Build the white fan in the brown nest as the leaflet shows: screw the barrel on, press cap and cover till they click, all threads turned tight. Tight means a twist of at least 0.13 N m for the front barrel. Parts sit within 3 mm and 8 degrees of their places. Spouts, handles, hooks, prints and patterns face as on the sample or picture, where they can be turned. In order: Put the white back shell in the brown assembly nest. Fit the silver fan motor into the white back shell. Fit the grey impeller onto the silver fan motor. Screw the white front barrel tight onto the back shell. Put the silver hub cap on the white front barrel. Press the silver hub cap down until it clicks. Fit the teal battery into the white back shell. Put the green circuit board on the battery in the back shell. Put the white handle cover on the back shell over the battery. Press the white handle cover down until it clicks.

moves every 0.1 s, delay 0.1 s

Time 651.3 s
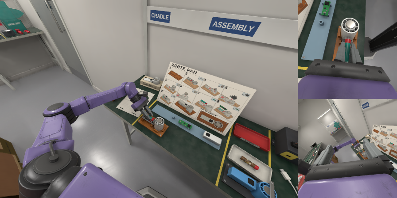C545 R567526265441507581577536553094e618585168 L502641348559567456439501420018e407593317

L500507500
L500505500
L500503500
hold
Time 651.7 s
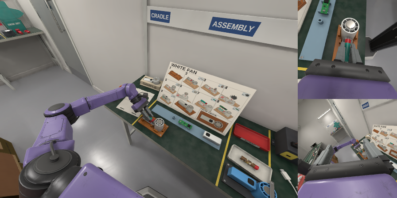C545 R567526265441507581577536553094e618585168 L502643348559567456439501420018e407593317

hold
hold
L500500500500500500510
L500500500500500500509
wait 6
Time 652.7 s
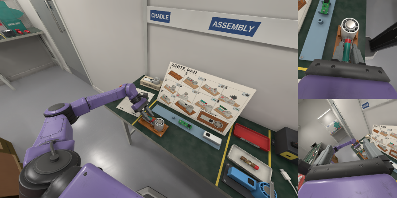C545 R567526265441507581577536553094e618585168 L502643348559567456439501420027e407593317

L500498500
L499492500
L499485500
L499486500
hold
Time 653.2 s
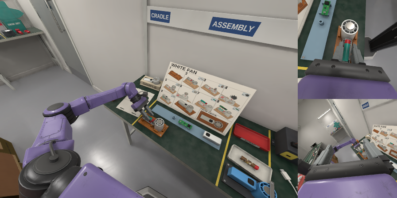C545 R567526265441507581577536553094e618585168 L502639348559567456439501420027e407592317

hold
L500499500
L500499500500500500473
hold
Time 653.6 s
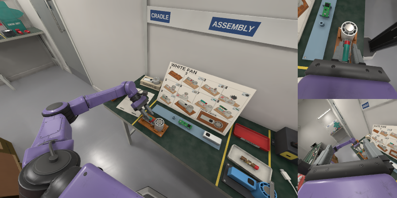C545 R567526265441507581577536553094e618585168 L502638348559567456439501420018e406592317

hold
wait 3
L500502500
L500504500
L500508500
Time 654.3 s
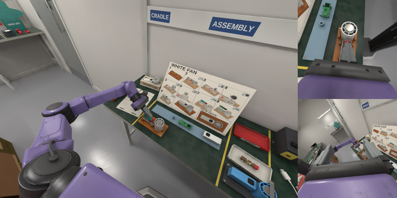C545 R567526265441507581577536553094e618585168 L502639348559567456439501420000e407592317

L500510500
L500512500
L500515500
L500518500
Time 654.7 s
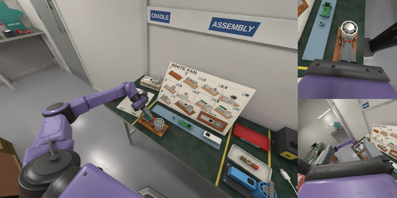C545 R567526265441507581577536553094e618585169 L502640349560567456439502420000e407593318

L500518500
L500516500
L500515500
L500516499
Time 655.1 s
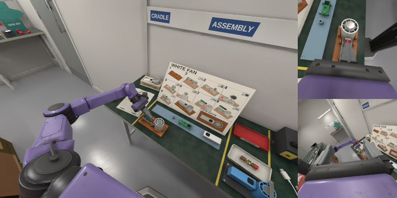C545 R567526265441507581577536553094e618585168 L502642349560567456439502420000e407593318

L500518499
hold
hold
L499518500
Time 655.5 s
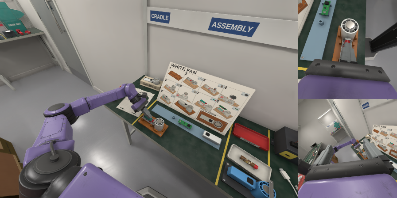C545 R567526265441507581577535553094e618585169 L502642349561566456440503420000e407594318

L499519500
L499520500
L499522500
hold
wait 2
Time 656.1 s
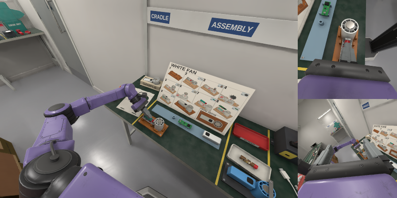C545 R567526265441507581577535553094e618585169 L502642350562565456440504420000e407594319

L499511500
L500502500
L500496500
L502490500
L512481499
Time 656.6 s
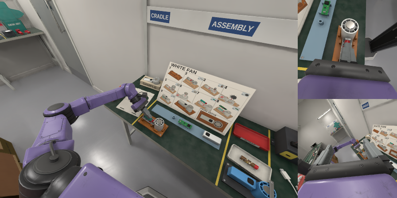C545 R567526265441507581577536553094e618585168 L502642348560567456439502420000e407592317

L526473497500499500500
L547475495499499499500
L564482495499498499540
L575491496498498499540
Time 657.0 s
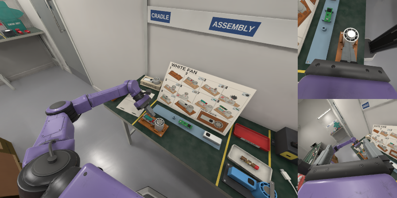C545 R567526265441507581577536553094e618585168 L511634348560567456440501420000e414593322

L580496496498498498540
L580500495498498498516e563514514
L578504493499498498500
L568512493499498498500
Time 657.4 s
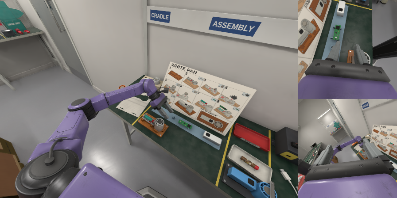C545 R567526265441507581577536553094e618585168 L537633346562565455441500419044e434597327

L556522494
L538531496499498499500
L523535497
L511530498
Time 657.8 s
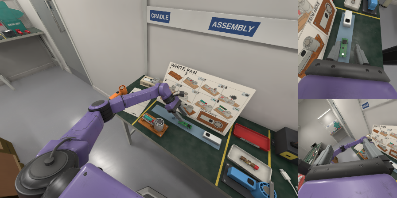C545 R567526265441507581577536553094e618585168 L554639344563563455442500418044e448601327

L504522498
L502512499
hold
hold
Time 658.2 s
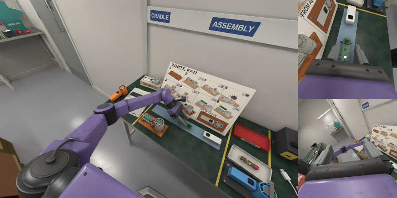C545 R567526265441507581577536553094e618585168 L557646344564563456443500418044e450603326

hold
hold
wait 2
L503506498
L505512496
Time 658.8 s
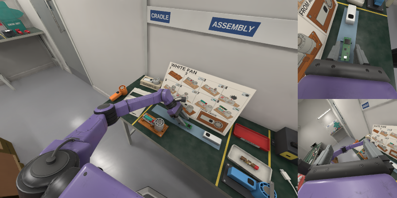C545 R567526265441507581577536553094e618585168 L557647344564563456443500418044e450603325

L507515495
L506513496
L503507498501500500500
L501504499501500500481
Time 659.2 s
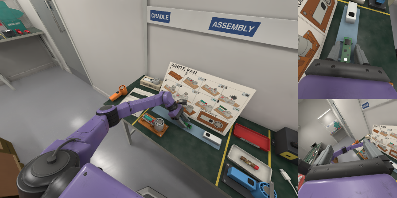C545 R567526265441507581577536553094e618585168 L559651342564563456443500418044e452605324

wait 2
L500500500
hold
L499496500
L497491501
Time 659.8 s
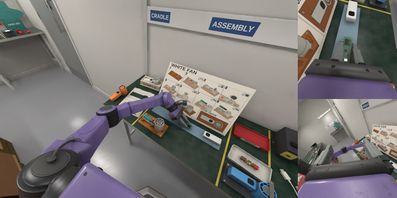C545 R567526265441507581577536553094e618585168 L559651342564563456443500418027e452605324

L488481502
L476473503
L459467504500501500500
L445467506
